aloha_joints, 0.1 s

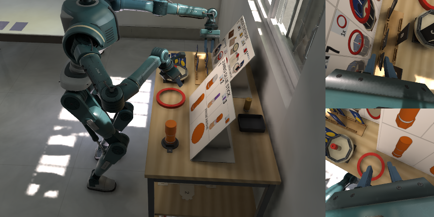R joints 65 60 -65 123 -110 73 23, 455 -181 160, 38 28 -88, 61 -79 1, 43. L joints 78 16 -71 13 -78 86 -98, 640 235 81, -1 -50 -87, -100 1 1, 24. Torso joints 388. Base. Camera 429 -1404 1087, -2 74 -67, 100 4 2
[1.366, 0.281, -1.233, 0.219, -1.368, 1.506, -1.702, 0.22, 1.140, 1.041, -1.141, 2.146, -1.921, 1.273, 0.400, 0.39, 0.388, 0.000, 0.000, 0.000]

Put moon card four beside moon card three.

[1.318, 0.408, -1.231, 0.484, -1.366, 1.474, -1.574, 0.00, 1.140, 1.043, -1.140, 2.146, -1.920, 1.272, 0.399, 0.39, 0.388, 0.000, 0.000, 0.000]
